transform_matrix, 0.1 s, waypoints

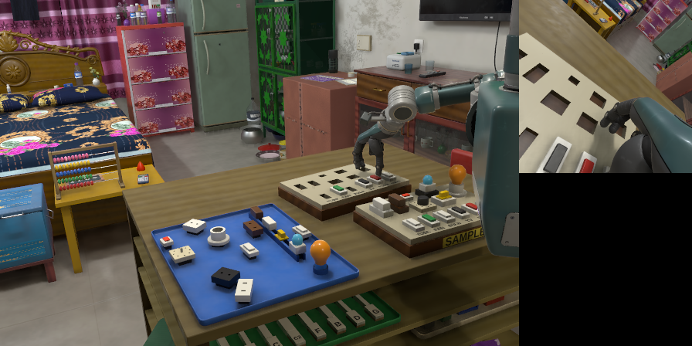R 328 -561 77, 0 0 -100, 72 -69 0, 62, tips 15 8 125, 24 85 126, 6 85 125, -10 41 62, -22 40 56. Base. Camera 190 749 528, 32 -89 -33, -95 -32 -6
matrix: 0.694 0.720 -0.001 0.328 0.720 -0.694 0.001 -0.561 0.000 -0.002 -1.000 0.077; gripper: 0.062; thumb: 0.015 0.008 0.125; index: 0.024 0.085 0.126; middle: 0.006 0.085 0.125; ring: -0.010 0.041 0.062; little: -0.022 0.040 0.056
base: 0.000 0.000 0.000

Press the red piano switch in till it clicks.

matrix: 0.691 0.723 0.015 0.333 0.723 -0.691 0.006 -0.567 0.015 0.006 -1.000 0.061; gripper: 0.063; middle: 0.006 0.086 0.125; ring: -0.010 0.041 0.064; little: -0.022 0.040 0.058
base: 0.000 0.000 0.001
